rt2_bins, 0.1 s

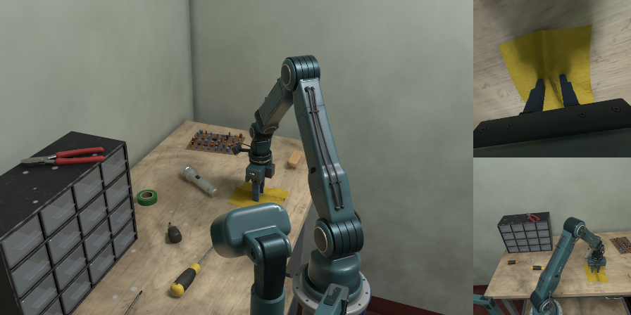R 282 -325 13, 1 0 -100, -4 -100 0, 27. Camera -58 804 804, 30 -82 -49, -94 -35 1

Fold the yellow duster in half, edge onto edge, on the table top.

0 128 128 128 129 129 128 208
